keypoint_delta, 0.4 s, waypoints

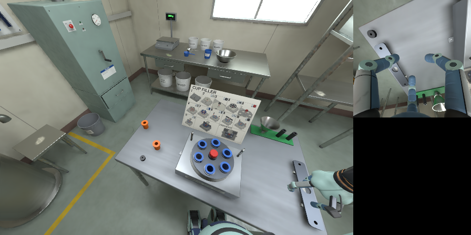R 488 527 84, 1 100 1, -29 0 96, 63, tips 0 -39 146, 34 20 146, -34 20 146. Base. Camera 706, 0 75 66, 100 0 0

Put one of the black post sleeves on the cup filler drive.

R499500500502500495499500504t500500500i500500500m500500500 B489452511
